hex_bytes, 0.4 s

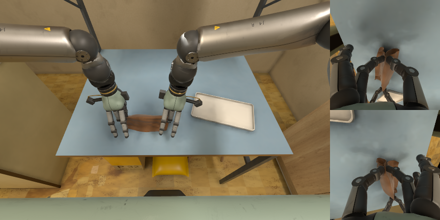R 19 519 326, -15 98 -9, -13 -11 -99, 0, tips 0 -10 144, 23 77 145, 0 7 147, -23 78 145. L -165 519 324, 15 98 -10, 1 10 99, 0, tips 0 11 144, 23 -78 145, 0 -6 147, -23 -86 142. Base. Camera 572, 0 82 57, 100 0 0

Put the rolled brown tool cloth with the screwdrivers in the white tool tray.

7DC7C76F38177FC7FAFFF8008008008008008008008008008008008007EA82F6E17F07F9808FFF800800800800800800800800800800800800800800800
